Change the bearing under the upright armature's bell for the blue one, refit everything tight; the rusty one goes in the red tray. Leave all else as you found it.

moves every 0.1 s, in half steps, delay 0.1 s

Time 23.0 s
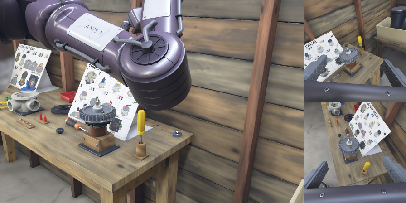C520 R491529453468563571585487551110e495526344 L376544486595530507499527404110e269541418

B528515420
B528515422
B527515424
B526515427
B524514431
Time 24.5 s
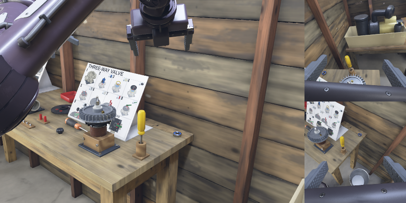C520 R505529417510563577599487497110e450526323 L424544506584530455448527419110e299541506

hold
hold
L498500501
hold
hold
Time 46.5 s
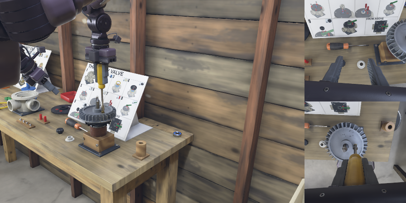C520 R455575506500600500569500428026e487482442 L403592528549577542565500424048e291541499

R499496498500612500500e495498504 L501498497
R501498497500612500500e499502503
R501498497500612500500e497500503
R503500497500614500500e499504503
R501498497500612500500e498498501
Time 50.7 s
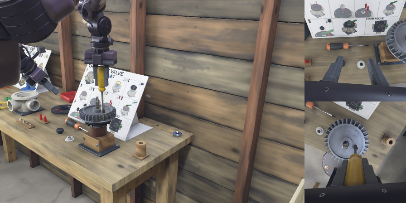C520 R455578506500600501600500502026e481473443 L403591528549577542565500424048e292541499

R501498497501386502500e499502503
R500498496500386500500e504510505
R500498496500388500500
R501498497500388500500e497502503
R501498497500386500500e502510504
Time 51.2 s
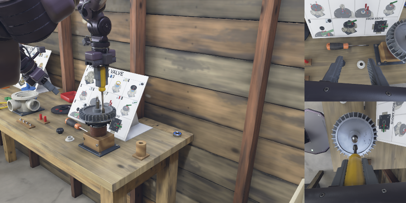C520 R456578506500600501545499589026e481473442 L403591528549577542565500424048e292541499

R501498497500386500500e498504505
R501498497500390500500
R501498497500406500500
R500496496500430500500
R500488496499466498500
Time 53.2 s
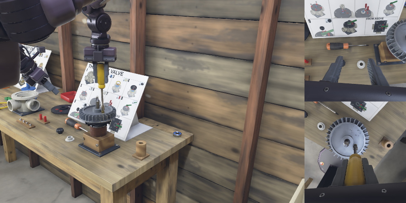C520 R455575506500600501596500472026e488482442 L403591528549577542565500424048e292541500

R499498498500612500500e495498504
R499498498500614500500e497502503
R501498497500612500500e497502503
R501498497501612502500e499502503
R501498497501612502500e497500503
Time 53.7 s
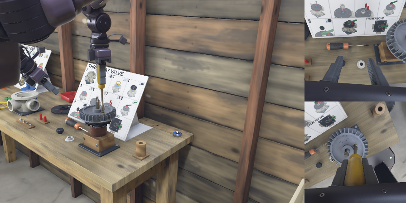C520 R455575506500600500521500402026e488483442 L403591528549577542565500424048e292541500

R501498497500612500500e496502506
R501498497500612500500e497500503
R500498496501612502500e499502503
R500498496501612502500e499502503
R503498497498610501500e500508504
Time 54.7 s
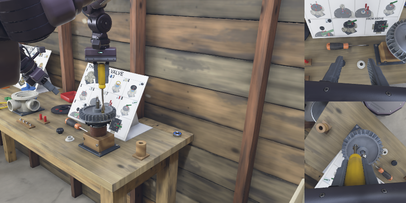C520 R455576506500600500400500494026e488483442 L403591528549577542565500424048e292541499

R501510497
R501506497500500500500
hold
hold
R501498497502472499500
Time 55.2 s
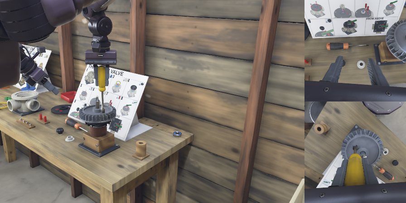C520 R456578506500600500400500495026e488484443 L403592528549577542565500424048e292541499

R501498497502438499500
R499498498502414499500e485478505
R499498498501396497500
R499496498501388497500
R499496498502388499500e479472502
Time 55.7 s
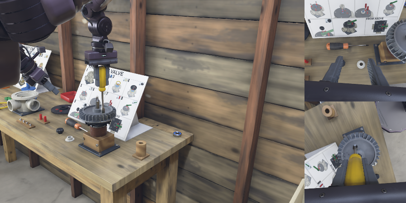C520 R455578506500600500429500430026e485479443 L403591528549577542565500424048e292541499

R499496498502386499500
R498496496502386499500
R498498496502386499500e490490502
R499498498502386499500e499502503
R499498498500386500500
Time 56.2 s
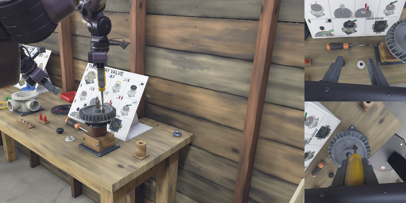C520 R455578506500600500529500404026e481473443 L403591528549577542565500424048e292541500

R501498497500388500500e501502502
R500498496502388499500
R500498496503386501500e502502499
R500498496501386502500e505510502
R500498496500386500500
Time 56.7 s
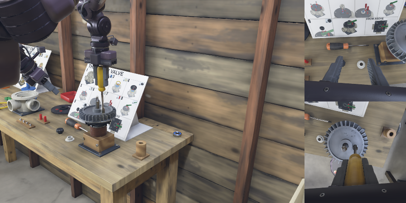C520 R455578506500600501598500480026e481473443 L403592528549577542565500424048e292541499

R500498496500386500500e499502503
R500498496500388500500e505510502
R501498497500388500500e502506504
R501498497501386502500e501504502
R501498497500386500500e499504503
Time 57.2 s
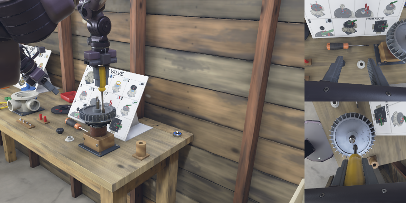C520 R455578506500600501564499577026e481473442 L403591528549577542565500424048e292541499

R501498497500386500500e495500504
R501498497500386500500
R501498497500390500500
R500498496500406500500
R500496496500428500500
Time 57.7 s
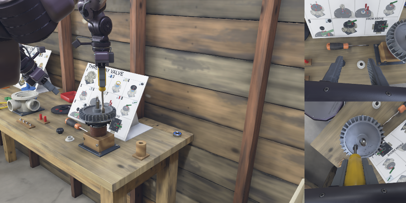C520 R456578506499600500464499593026e478469442 L403591528549577542565500424048e292541499

R500486496
R500478496499502498500
R500484496500534500500
R500494496500560500500
R501498497500584500500
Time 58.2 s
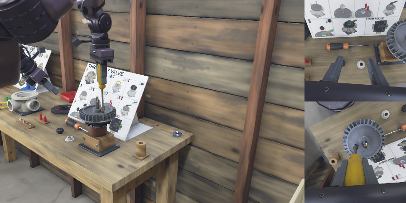C520 R455575506500600500459500591026e478468442 L403591528549577542565500424048e292541499

R500498500500602500500
R501500497501610502500
R500498496500612500500
R500498496500612500500
R498498496502612499500
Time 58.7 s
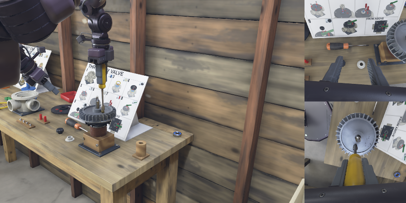C520 R456575506500600500554500584026e484476442 L403591528549577542565500424048e292541499

R498498496500612500500e511524504
R498498496500612500500e504514505
R501498497500612500500
R499498498501612502500
R501500497500612500500e503514503
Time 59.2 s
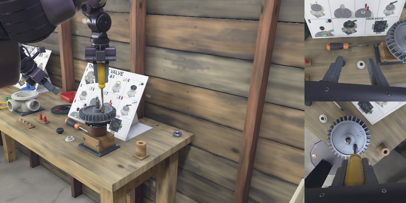C520 R455575506500600500600500493026e488482442 L403591528549577542565500424048e292541499

R501500497500612500500e495500504
R499496498500612500500e495498504
R498498496500612500500e498504505
R498498496500612500500e499502503
R501498497500612500500e497500503
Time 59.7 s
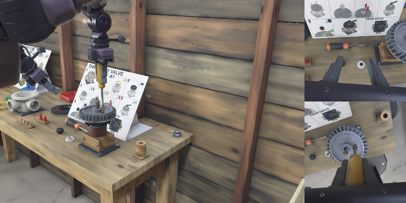C520 R455575506500600500542500409026e487482442 L403591528549577542565500424048e292541499

R502498499500612500500e497500503
R501498497501614502500e497502503
R500498496501614502500e498498501
R502498495500612500500e497500503
R503498497500612500500e498504505
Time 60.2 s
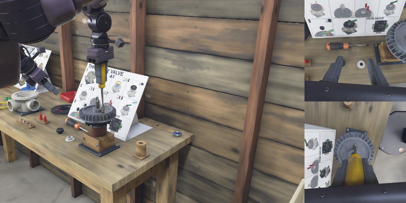C520 R455575506500600501440500420026e487482442 L403591528549577542565500424048e292541499

R501500497501608502500e498506505
R501498497501594502500
R500498496500572500500e499502503
R500504496500540500500e492492506
R500508496
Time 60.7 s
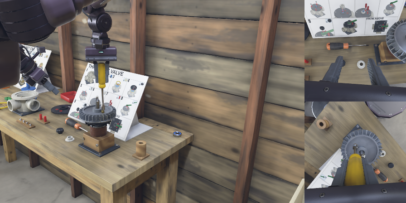C520 R456575506500600500400500492026e487482442 L403591528549577542565500424048e292541499

R501510497500502500500
R501510497
R501506497
hold
hold
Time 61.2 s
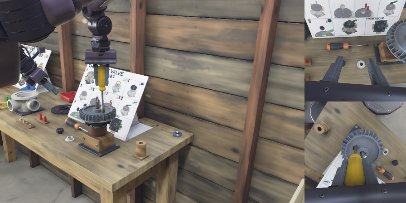C520 R456577506500600500400500495026e487483443 L403592528549577542565500424048e292541499

R501498497502472499500e492488501
R501498497502440499500
R499498498502414499500
R499498498501396497500e483478505
R499498498501388497500
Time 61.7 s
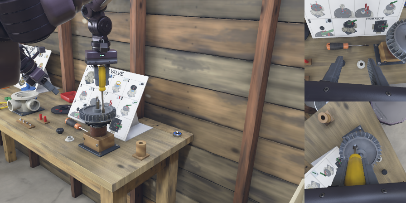C520 R455578506500600500415500447026e485479443 L403591528549577542565500424048e292541500

R499498498502386499500e477470503
R501498497502386499500
R498496496502386499500e489486500
R499496498502388499500e497500503
R499498498500388500500e497500503
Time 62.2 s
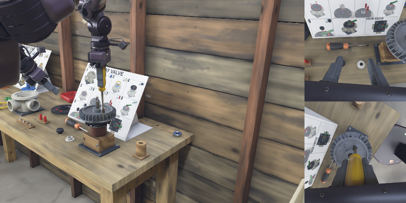C520 R455577506500600500507500400026e481473443 L403592528549577542565500424048e292541499

R501498497500386500500e499502503
R500498496502386499500e500502500
R500498496502386499500e502502499
R500498496502386499500e501504502
R500498496501386502500e499502503
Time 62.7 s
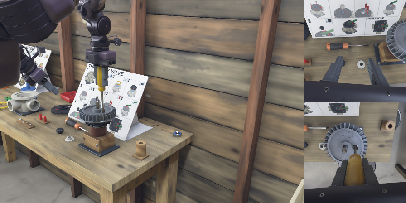C520 R455577506501600500592500460026e481473443 L403591528549577542565500424048e292541499

R501498497501386502500e501504502
R500498496500388500500e499504503
R500498496500388500500e497502503
R500498496500386500500e502504504
R500498496500386500500e500504504
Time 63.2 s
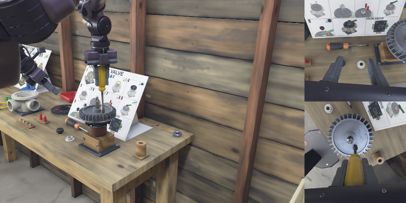C520 R455577506500600501579499562026e481473442 L403591528549577542565500424048e292541499

R501498497500386500500e497500503
R501498497498386501500e499504503
R501498497500386500500
R500498496500390500500
R501498497500406500500
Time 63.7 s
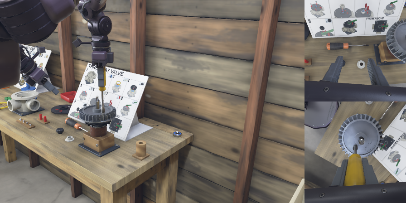C520 R456577506500600501482499598026e480471442 L403592528549577542565500424048e292541500

R501496497500428500500
R500486496
R500478496499502498500
R500484496500534500500
R500494496500560500500
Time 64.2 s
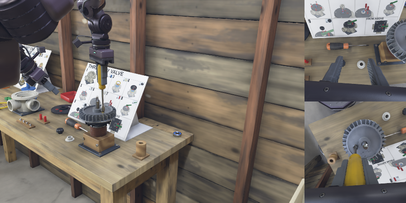C520 R456575506500600500449500586026e478468441 L403591528549577542565500424048e292541500

R501498497500584500500
R501498497500602500500
R500500496501610502500
R500498496500612500500
R498498496500612500500
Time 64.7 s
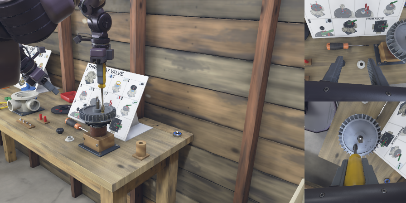C520 R456575506500600500535500594026e484475442 L403592528549577542565500424048e292541500

R499498498500612500500
R499500498500612500500e510518502
R498500496500612500500
R500498496500612500500
R501498497500612500500e508522503
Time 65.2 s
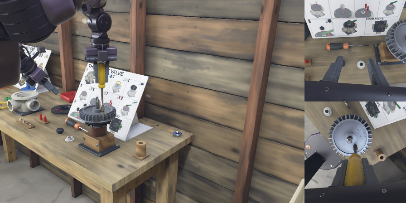C520 R455575506500600500599500514026e487482442 L403591528549577542565500424048e292541499

R499498498500612500500e498506505
R499498498500612500500e497502503
R499496498500612500500e495496504
R499498498500612500500e499502503
R499498498502612499500e495498504
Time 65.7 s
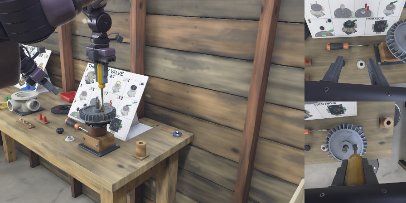C520 R455574506500600500560500420026e487482442 L403591528549577542565500424048e292541499

R501500497500612500500e499504503
R501496497500612500500e497500503
R503498497500612500500e499504503
R501498497501612502500e498498501
R500500496501614502500e499504503
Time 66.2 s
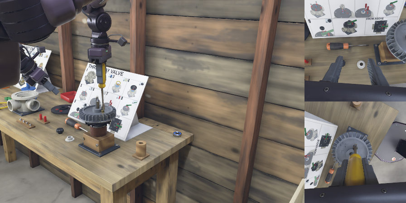C520 R455574506500600500459500409026e487482442 L403592528549577542565500424048e292542500

R500498496500614500500e497500503
R503498497500610500500e498504505
R501496497501592502500e497500503
R500500496501572502500e496496502
R500504496500540500500
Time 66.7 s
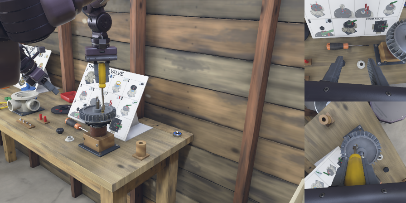C520 R456574506500600501402500483026e487482442 L403592528549577542565500424048e292541499

R501508497
R501510497
R501510497500500500500
R501506497
hold
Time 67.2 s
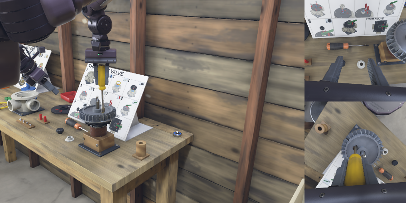C520 R456577506500600500400500494026e487483443 L403591528549577542565500424048e292541499

hold
R500498496502472499500
R501498497502442499500
R501498497502418499500e486480504
R499498498501400497500
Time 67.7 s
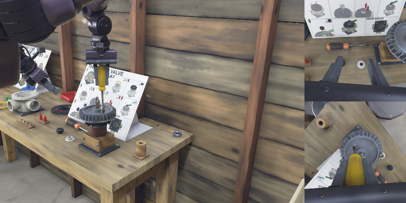C520 R456577506500600500406500465026e486481443 L403591528549577542565500424048e292541499

R499498498501392497500
R499498498501390497500e480474504
R499498498502390499500
R499498498502392499500e477474503
R499498498502392499500e486488504
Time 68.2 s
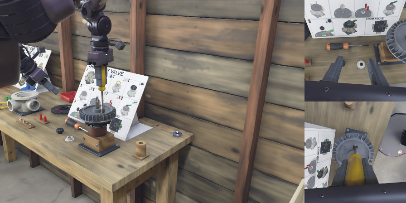C520 R455577506500600500481500402026e481473443 L403591528549577542565500424048e292541499

R499498498502390499500e501504502
R501498497502390499500
R501498497500390500500e501504502
R500498496502390499500
R500498496503390501500e502502499
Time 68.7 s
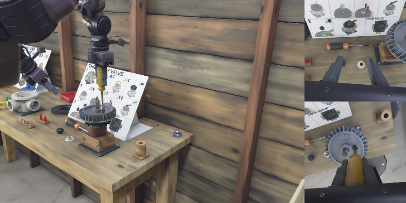C520 R455577506501600500576499435026e481473443 L403592528549577542565500424048e292541499

R500498496500392500500e503506501
R500498496500392500500e499502503
R500498496501390502500e501504502
R500498496500390500500e499502503
R500498496500390500500e498502505
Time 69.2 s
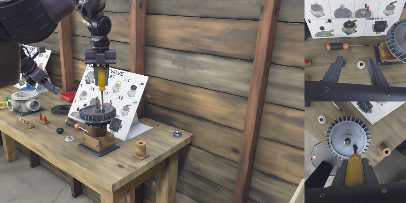C520 R455577506500600501595500532026e481473442 L403592528549577542565500424048e292542500

R501498497500390500500e500504504
R501498497498392501500e497502503
R501498497500394500500e499504503
R501498497500408500500
R500498496500430500500e497502503
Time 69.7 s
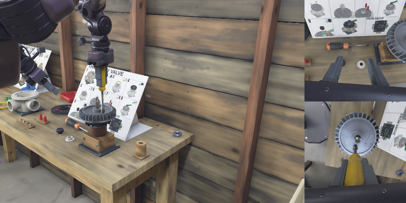C520 R455577506500600501522499598026e481472442 L403592528549577542565500424048e292541499

R500496496500462500500
R500498496500488500500
hold
hold
R501496497500506500500 L518486490500510500510
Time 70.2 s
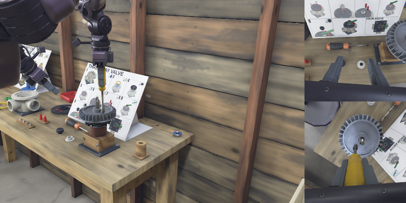C520 R456577506500600500498500600026e481472442 L403591528549577542565500424048e292542500

R501492497500512500500 L540474483500520500500
R501476497 L569474472502536499500
R504462494501504502500 L594480461502550499500
R518456481509506505500 L609486455499558498500
R537456464518512507500 L614492451499562498500
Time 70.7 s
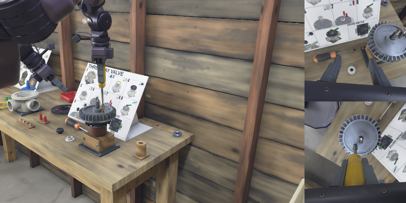C520 R456571505499600501504499600026e484469437 L420586522560576525538500407058e307549506

R558460447528518510500 L609500450500560500500
R570464435535520511500 L596506454502552499500
R575472431539522509500 L566512467501538497500
R574478433538524507500 L537516480499522498500
R567484438537522504500 L514512492499510498500
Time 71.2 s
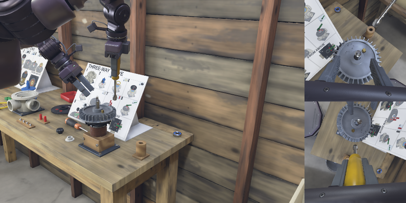C520 R474562490493594532523470592026e504477395 L445589512565576495492500400058e328552511

R559490446533520501500
R542502460524514500500 L494500502500500500500
R526510475515510500500
R515508489
R503502497502502499500
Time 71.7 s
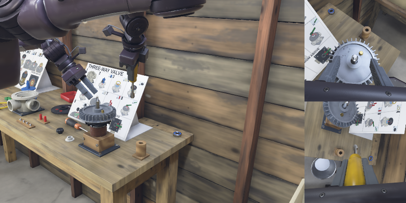C520 R487562479498584555536450579026e506498369 L446590511565576493489500401058e328552511

hold
hold
hold
hold
L497498497
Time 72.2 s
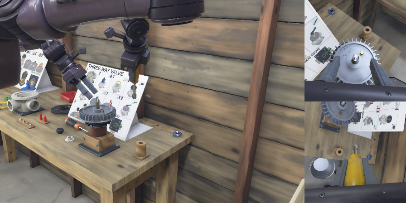C520 R487562479498584555536449578026e506499369 L446590512565576493489500401058e328552511

R496496500
hold
R496498500
hold
hold
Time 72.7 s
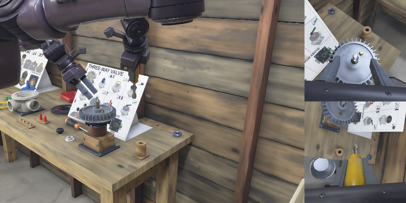C520 R487562480498584555536450578026e506498369 L446590511565576493489500401058e328552511

L507516497
L518534497
L520546496
L518548497
L510542498
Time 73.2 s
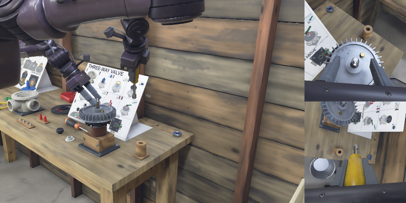C520 R487562480498584555536450578026e506498369 L451599511565576493489500401058e331555509

L501530497499500498460
L497514499499498498460
L496504500500498500460
L497500499502500499500
L497500499
